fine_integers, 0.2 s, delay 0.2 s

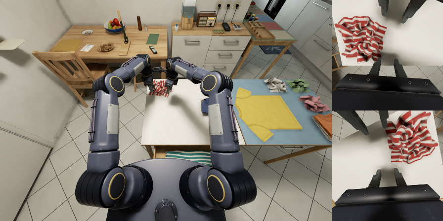R 654 -19 930, 4 13 -99, 95 -31 0, 37. L 671 102 930, -1 -14 -99, -100 8 0, 37. Base. Head 0 56. Camera 48 1 1572, 55 0 -83, 0 -100 0
65431,-1895,93045,-24679,-17999,-1745,3701,67076,10158,93028,20543,-22296,1446,3656,0,0,0,-12,9789

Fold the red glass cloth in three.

65391,-1872,93088,-24674,-17993,-1762,3701,67036,10178,93070,20551,-22301,1437,3656,3648,2676,-3,-15,9790
